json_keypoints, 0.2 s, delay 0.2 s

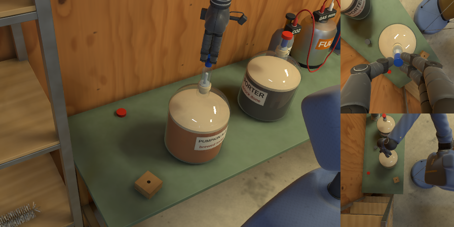R 649 -42 1132, 0 0 -100, -80 60 0, 12, tips 0 -19 176, 15 16 178, -15 15 178. Camera -181 530 1844, 62 -34 -71, -40 -91 9
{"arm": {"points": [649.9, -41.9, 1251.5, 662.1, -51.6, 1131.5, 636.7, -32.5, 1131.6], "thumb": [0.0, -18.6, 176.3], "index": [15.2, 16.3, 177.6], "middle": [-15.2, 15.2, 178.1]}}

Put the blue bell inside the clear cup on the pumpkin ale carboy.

{"arm": {"points": [649.9, -42.3, 1228.1, 657.4, -48.3, 1108.1, 641.5, -36.2, 1108.2], "thumb": [0.0, -12.8, 174.3], "index": [15.2, 13.9, 176.9], "middle": [-15.2, 9.2, 176.1]}}
